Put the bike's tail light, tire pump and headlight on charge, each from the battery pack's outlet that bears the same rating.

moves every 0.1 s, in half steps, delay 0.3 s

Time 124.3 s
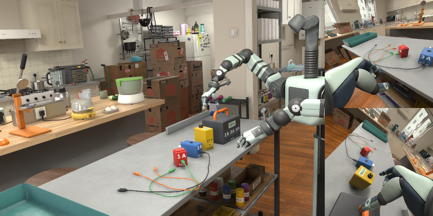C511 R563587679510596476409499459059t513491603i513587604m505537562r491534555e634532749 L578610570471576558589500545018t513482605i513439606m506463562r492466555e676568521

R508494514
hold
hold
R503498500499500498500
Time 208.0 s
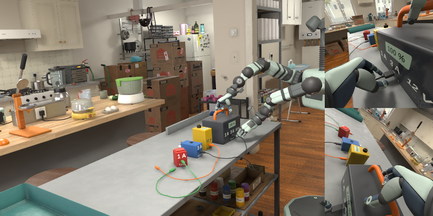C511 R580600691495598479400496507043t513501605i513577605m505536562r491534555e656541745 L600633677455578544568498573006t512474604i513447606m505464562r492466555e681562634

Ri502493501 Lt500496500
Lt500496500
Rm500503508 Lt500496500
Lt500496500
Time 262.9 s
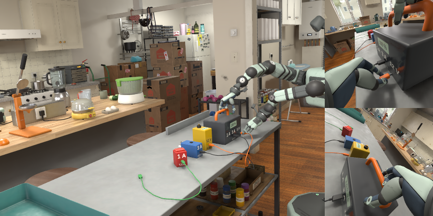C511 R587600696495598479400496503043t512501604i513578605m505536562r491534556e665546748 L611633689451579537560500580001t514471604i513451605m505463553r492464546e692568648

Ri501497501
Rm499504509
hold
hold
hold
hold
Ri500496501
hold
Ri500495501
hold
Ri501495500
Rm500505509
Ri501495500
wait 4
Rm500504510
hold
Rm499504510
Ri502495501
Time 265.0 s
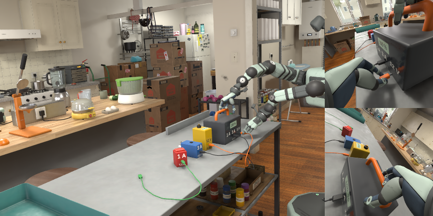C511 R587600696495598479400496503043t512501604i512578605m506536561r491534556e665546748 L611633689451579537560500580001t514471604i513451605m505463553r492464546e692568648

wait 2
Ri501495501
L493504500500502500500
L491504501500504500500
Rm499503510 L492504503
L492504503
L492504503
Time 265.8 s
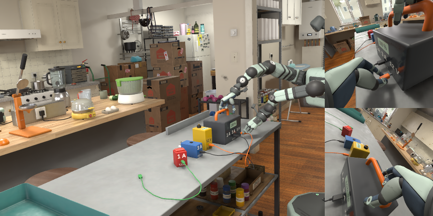C511 R587600696495598479400496503043t512501604i513578605m505536561r491534556e665546748 L610633689451579538562501579001t514471604i513451605m505463553r492464546e692568648

Ri501495501 L491504501
L491504501
hold
Li502509497
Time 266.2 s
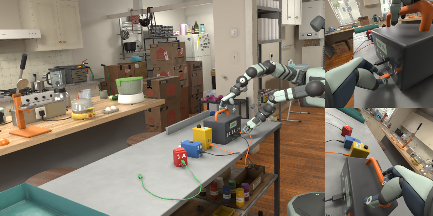C511 R587600696495598479400496503043t512501604i513578605m505536562r491534556e665546748 L610633690451579538562501579001t514471604i513451605m505463553r492464546e692569648

Lt501491497i502511496
Lt501489496i502513495
Ri501494501m500504510 Lt502487495i502514494
Lt502485494i503516493
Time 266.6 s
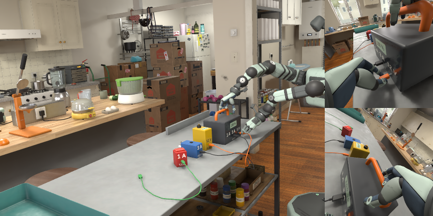C511 R587600696495598479400496503043t512501604i513578605m505536562r491534556e665546748 L609633690451579538562501579001t513471604i514451605m505463553r492464546e692569649

Lt502486495i503515494
L495504504502498496500t501492497i501509497
L495504506504496495500t502490497i501511496
L493504507503496498500t502488496i501513495
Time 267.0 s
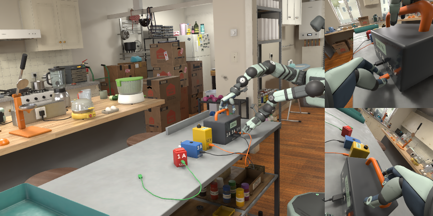C511 R587600696495598479400496503043t512501604i513578605m505536562r491534556e665546748 L609633690451579538562501579000t513470604i515452605m505463553r492464546e692569649

L491504509502498499500t502486495i502515494
Ri501493501m500504509 Lt503484494i503517493
L494502505502500499500
hold
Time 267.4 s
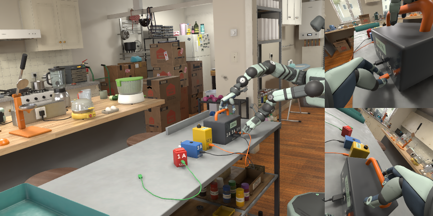C511 R587600696495598479400495503043t512501604i513578605m505536562r491534556e665546748 L609633691451579538560498580001t513470604i513451605m505463553r492464546e691569650

Rm499503509
hold
Ri502493500
hold
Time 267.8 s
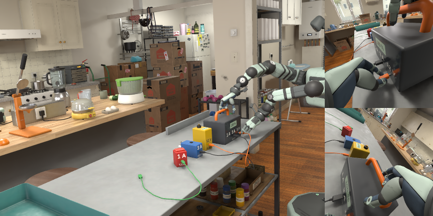C511 R587600696495598479400495503043t512501604i512578605m506536562r491534556e665546748 L609633691452579538559498581000t513470604i514451605m505463553r492464546e691569650

hold
Lt504480492i503521490r500500501
Lt506469483i506531480
Lt507465479i508535476
L492504506
Ri501495501 L490504510502498499500
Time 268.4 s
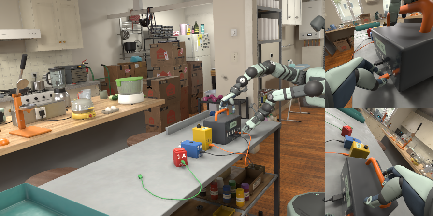C511 R587600696495598480400496503043t512501604i513577605m505536562r491534556e665546748 L609633691452579538559498580000t513469604i513452605m505463553r492464547e691569651

L488504514
Ri502495501 L486504518503498498500r500500499
L484504522
Ri502495501m499503508 L484504522
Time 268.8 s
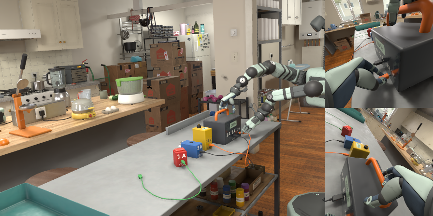C511 R587600696495598480400496503043t512501604i513577605m505536562r491534556e665546748 L609633691452579537558497581000t513469604i513452605m505463553r492464547e691569652

L485506521
hold
Rm500503508
hold
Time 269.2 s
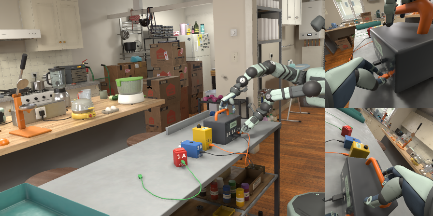C511 R587600696495598480400496504043t512501604i513578605m505536562r491534556e665546748 L608633692452579537557496582000t512467603i513450605m505463553r492464546e690569654

Ri501494501
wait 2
Ri501494501 L492504513
L493504510
L495504506
Ri501494501 L495504504t509468480i509537475
L497504500
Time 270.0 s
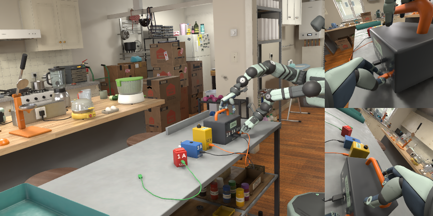C511 R587600696495598479400496504043t512501604i513578605m505536562r491534556e665546748 L608633692452579537557496582000t512467603i513450605m505463553r492464546e690569654

Rm500503508 L499502498
L499502498
L498502497
hold
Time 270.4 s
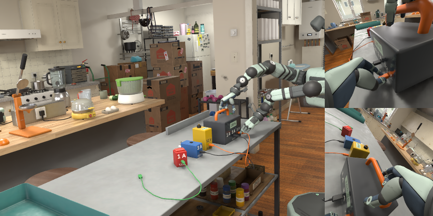C511 R587600696495598479400496503043t512501604i513578605m505536562r491534556e665546748 L608633692452579538558496581000t514468603i513451605m505463553r492464546e690569652

Lt507469483i508534478
Lt506476488i506528484m500499499r500499500
Lt505483493i504522490r500499499
Lt505478490i505526487r500499500
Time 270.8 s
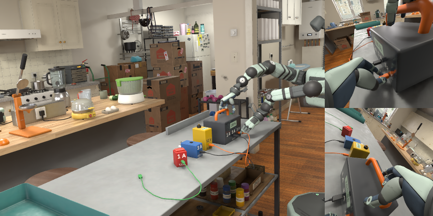C511 R586600696495598479400496503043t512501604i512577606m506536561r491534556e665546748 L608633692452579538558496581000t514468603i513451605m505463553r492464546e690569652

L499502498500500500500t505478490i505525487
L498502497498502501500t504484494i503519492
L498502497497504502500t504480492i504522489
Rm499504509 L498502494497504502500t504476489i505525487r500501500
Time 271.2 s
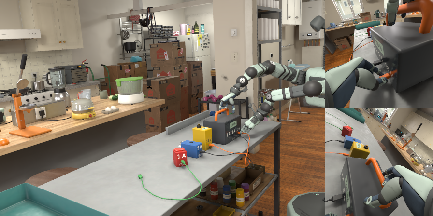C511 R586600696495598479400496503043t512501604i512577606m506536561r491534556e665546748 L608633692452579538558496581000t515469604i514452605m505462552r492463546e691569652

Lt505472486i507528484m500500501
Lt505469483i507531480
Lt505466480i508533477
Ri501495500 L499502496500500500500t506465478i509535475
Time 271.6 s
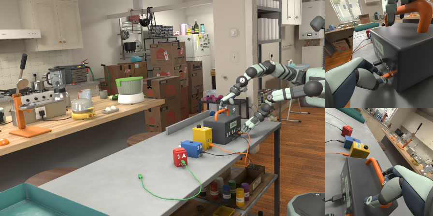C511 R587600696495598479400496503043t512501604i512577606m505536561r491534556e665546748 L608633692452579538560499580000t515470604i513452605m505462552r492464546e691569651

Lt505465478
hold
L496502495
Ri501497501 L495502496
L494502499
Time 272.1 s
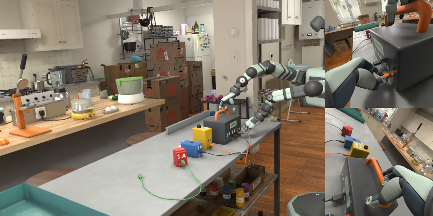C511 R587600696495598479400496503042t512501604i513577605m505536561r491534556e665546748 L608633692452579538561499579000t516469604i513452605m505462553r492464546e691569651

L492502503502498499500
L489504505
L490504507
L490504507
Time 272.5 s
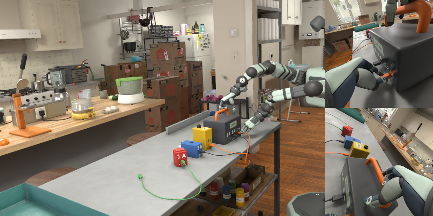C511 R587600696495598479400496503043t512501604i512578605m505536562r491534556e665546748 L608633692452579538560499580000t515469604i513452605m505462553r492464546e691569651

hold
Ri502495501 L492504506502500499500
hold
hold
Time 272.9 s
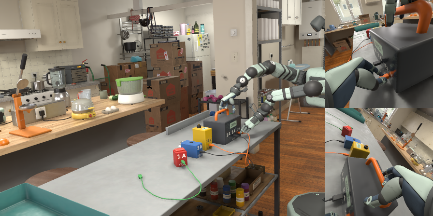C511 R587600696495598479400496503044t512501604i512578605m505536562r491534556e665546748 L608633692451579538560498580000t514469604i513452605m505462553r492464546e691569652

Ri501494501 L489504508
L488504511
L487504512
L486506515t507467480
Rm499503508
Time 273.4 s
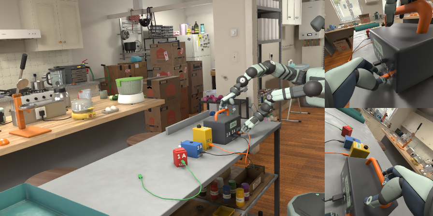C511 R587600696495598479400496503044t512501604i513579605m505536562r491534556e665546748 L608633692452579538560498580000t513469603i513452605m505462553r492464546e690569653

Ri501493500
Rm500502508
Rm500502508
Ri501494501
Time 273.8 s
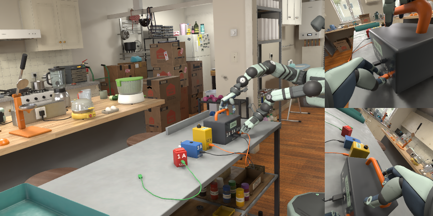C511 R587600696495598479400496503043t512501604i513577605m505536562r491534556e665546748 L607633692452579537559498580000t512469603i513452605m505462553r492464546e690569653

Rm500502508
Rt500501500m500501504 Lt507474487i507529483
Rt500505500i500497500m500500501 L488504514t502490497i502511496
Rt500508500i500498500 L488504511t500501500i500499500
Rt500504500i500499500m500500502 L491504509
Rt500503500 L497504502
R509544496t500503500 L502504496t501500500i500500499
R510540497 L504502492t501503500i500498500
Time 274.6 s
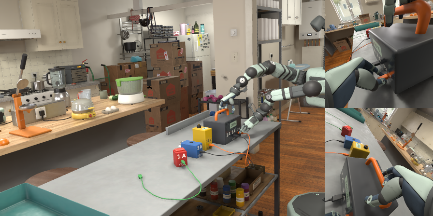C511 R586600696495598479400496503037t512507604i512576605m505536558r491534556e665546748 L606633693452579538560498580002t511471604i513449605m505462553r492464546e690569653

R509528499t500499500i500498500 L503500490t500508500i499494500m500501502r500501503e502502489
R509514499t501508499i501487500m500500503r500500499 L503494493t500513500i499490500m500501503r500501504e500502490
R507496500t502523496i502473497m500500501r500500497 L506486495t500512500i500489500m500501506r500501505
R507476500t503536489i504461490m500500498 L510474493i500493500m500500503r500501505
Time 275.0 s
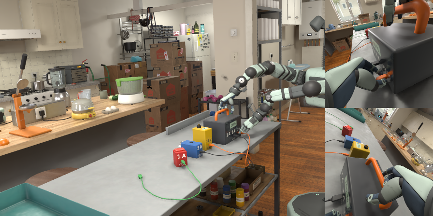C511 R586600696496598479400497502034t512509604i512576605m505537558r491534556e665546748 L607633692452579538560498580005t512473604i513448605m505462553r492464546e691569652

R511458502i504465490r500500498 L517462490m500501506r500501504
R518442504498498501500t499480504i501507501m500500502r500500502 L525454487t500501501r500501503
R524430520496496505500t497472505i500514502m500501503 L530456476
R533440538495494504500t496473503i501513501m500501503 L531464465500500503500r500500501
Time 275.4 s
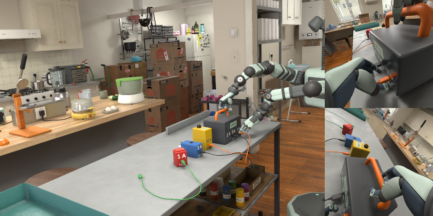C511 R586599697502598480400502502000t515535599i512556604m505537557r491534553e666545747 L607629690452579538560497580023t512485604i513436605m505463559r492466553e692566649

R539478563497490500500t498491500i500505500m500500503 L528482447
R539492578497488500500t500501500i500499500 L526496430498500501500
R545494586494486499500e499484632 L530500419e546502424
R553492587493486500500i500498500 L537500411500500503500
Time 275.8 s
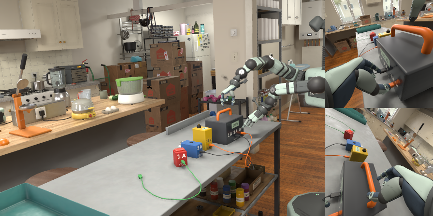C511 R593588704501597478400500497034t512507605i513570605m505537561r491534555e666534762 L614621682451578538560498580023t512486605i513436605m505464562r492466555e696561640

R558490587494486499500 L541500411501500504500
R559492588494484499500 L541500411
R556494588493484497500 L536500417501500502500
R552494588495486496500 L530502426501502502500
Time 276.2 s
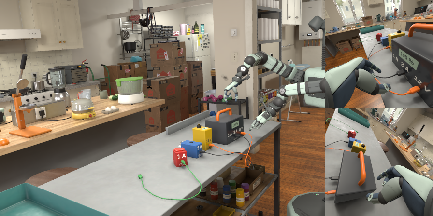C511 R601587720503596474401500489029t513511605i513568605m505537563r491534555e669531791 L620621666450578538560500580023t512486605i513436605m505464562r492466555e708561623

R552494588495486496500 L523502446
R553494587495486496500 L515500467
R555494589495486496500 L507500485
R553494587496486498500 L502498496
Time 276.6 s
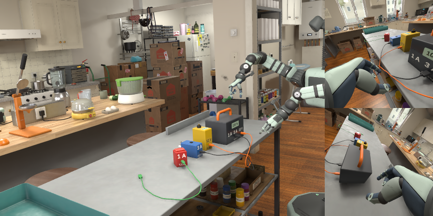C511 R615585742507595469403500476029t513511605i513568605m505537563r491534555e678536816 L627622647449577539560500580023t512486605i513436605m505464562r492466555e721562612

R548494579496486498500
R542494568496488498500
R531496549498492497500 L502500499
R521496529499496498500
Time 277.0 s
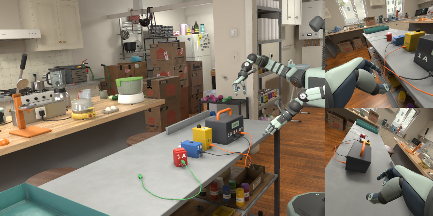C511 R625584758511594467406500467029t513511605i513568605m505537563r491534555e690546833 L628622646449577539560500580023t512486605i513436605m505464562r492466555e723562611

R511498512
R504498502500498500500
hold
hold
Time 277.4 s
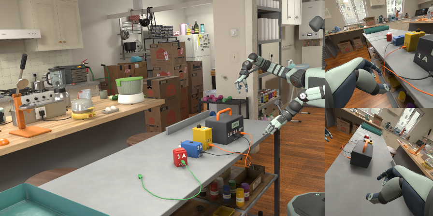C511 R631584768514593465407500462029t513511605i513568605m505537563r491534555e694552838 L628622646449577539560500580023t512486605i513436605m505464562r492466555e723562611

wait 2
L504498499
R502498496 L507496500
L507496500
hold
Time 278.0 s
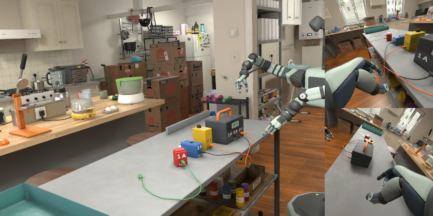C511 R631584768514593465408500461029t513511605i513568605m505537563r491534555e694552838 L628622646449577539560500580023t512486605i513436605m505464562r492466555e723562611

hold
hold
B501502499
B505506497
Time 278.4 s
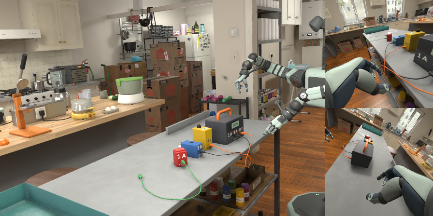C511 R631584767514593465408500462029t513511605i513568605m505537563r491534555e694552838 L629621646449577539560500580023t512486605i513436605m505464562r492466555e723561611

B509511494
B513515491
B517520489
L502500499 B522525486
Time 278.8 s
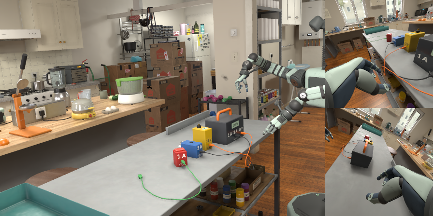C511 R630584766514593465407500462029t513511605i513568605m505537563r491534555e694552836 L627621644449577539561500579023t512486605i513436605m505464562r492466555e721561609

B525529484
B528532482
B532536480
B535540477
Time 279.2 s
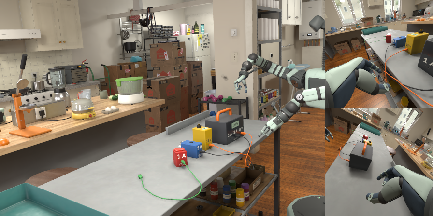C511 R625584757512593465406500467029t513511605i513568605m505537563r491534555e693551826 L616621636451577541565500576023t512486605i513436605m505464562r492466555e710561598

B538543475
B540545474
B542548473
B544550472
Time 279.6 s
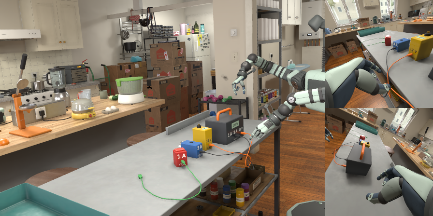C511 R619584747510593464404500473029t513511605i513568605m505537563r491534555e690552809 L602621627454577544569500572023t512486605i513436605m505464562r492466555e692561581

B546551470
B547553469
B548554469
B548554469
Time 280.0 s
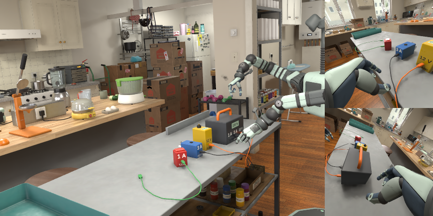C511 R607584731507593463402500482029t513511605i513568605m505537563r491534555e685552789 L579621613458577549576500565023t512486605i513436605m505464562r492466555e667561561

B548554469
B548554470
B547553470
B546552470
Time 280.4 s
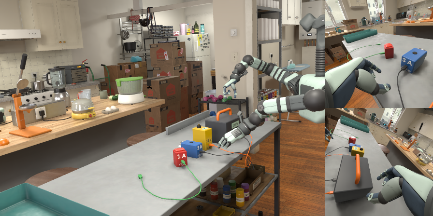C511 R595584718504593463400500491029t513511605i513568605m505537563r491534555e677552767 L558621603463577552581500558023t512486605i513436605m505464562r492466555e637561542

B544550471
B543548473
B540545474
B538543475
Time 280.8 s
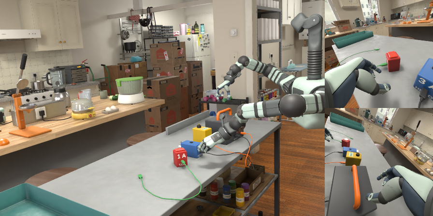C511 R582584706500593463400500500029t513511605i513568605m505537563r491534555e668552747 L534621594468577555586500551023t512486605i513436605m505464562r492466555e608561527

B535540477
B532537480
B528533482
B525529484
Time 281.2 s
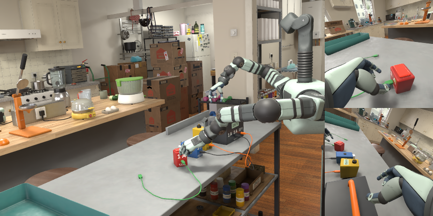C511 R569584696497593463400500508029t513511605i513568605m505537563r491534555e659552731 L511621589472577558590500543023t512486605i513436605m505464562r492466555e582561516

B522525485
B518520488
B513516491
B509511494
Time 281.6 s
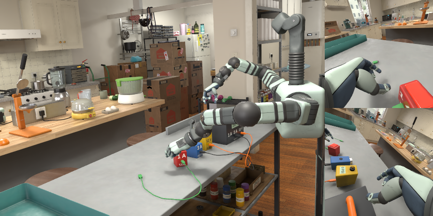C511 R561584690495593463401500513029t513511605i513568605m505537563r491534555e652552721 L498621586475577559592500539023t512486605i513436605m505464562r492466555e564561510

B505506497
hold
hold
L494500495500502500500
